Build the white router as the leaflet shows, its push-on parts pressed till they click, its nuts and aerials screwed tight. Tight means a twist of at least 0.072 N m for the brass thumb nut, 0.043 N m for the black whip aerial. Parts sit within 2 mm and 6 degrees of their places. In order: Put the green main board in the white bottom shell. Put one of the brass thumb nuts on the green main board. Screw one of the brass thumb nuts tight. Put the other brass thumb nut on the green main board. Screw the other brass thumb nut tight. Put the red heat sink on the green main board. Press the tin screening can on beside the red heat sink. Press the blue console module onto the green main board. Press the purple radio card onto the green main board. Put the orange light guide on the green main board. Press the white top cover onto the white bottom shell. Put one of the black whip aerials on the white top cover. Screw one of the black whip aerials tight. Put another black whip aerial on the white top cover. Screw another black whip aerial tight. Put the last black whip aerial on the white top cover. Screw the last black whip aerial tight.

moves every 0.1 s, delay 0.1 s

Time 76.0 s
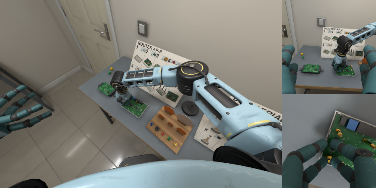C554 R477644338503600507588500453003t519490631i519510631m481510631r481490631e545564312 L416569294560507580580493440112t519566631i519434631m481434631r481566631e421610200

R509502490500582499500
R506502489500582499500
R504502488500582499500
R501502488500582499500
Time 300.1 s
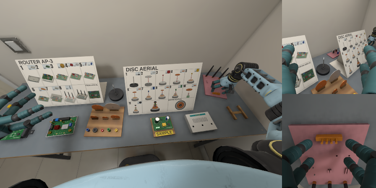C554 R638645361504598517404500526054t519465631i519535631m481535631r481464631e613571281 L416570294560507580580493440112t519566631i519434631m481434631r481566631e421610200

hold
R500500499t500505500i500495500r500505500
Ri500496499m500495499r500505499
Rt500506499i500491498m500491498r500509498
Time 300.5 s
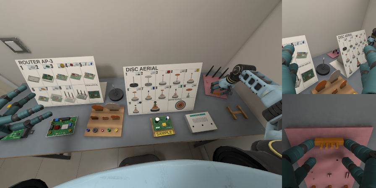C554 R638646361505598517404500526046t519469631i519532631m481531631r481469631e613571281 L416570294560507580580493440112t519566631i519434631m481434631r481566631e421610200

hold
Rt500506499i500491499m500493499r500507499
Rt500505500i500493500m500498500r500502500
Rt500504500i500495500m500501501r500499501
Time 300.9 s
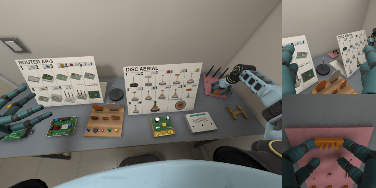C554 R638646361505598517404500526044t519470631i519530631m481523630r481477630e613571281 L416570294560507580580493440112t519566631i519434631m481434631r481566631e421610200

R499497499t500503500i500496500m500503501r500496501
R499494499t500502500m500504501
R499490499i500497499r500496500
R500488499m500503500
